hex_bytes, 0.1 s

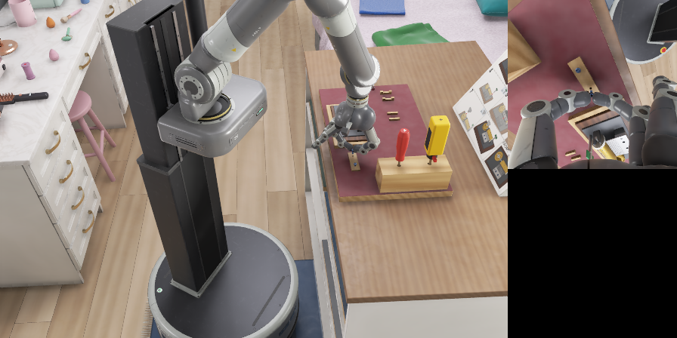R 237 1011 1143, 0 100 0, -87 0 50, 1, tips 0 -15 158, 30 108 170, 0 10 160, -30 106 171. Base. Camera 1066, -4 68 73, 100 6 0

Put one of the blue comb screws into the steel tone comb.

7C08AA7AD80380190EFFF800800800800800800800800800800800800800800800
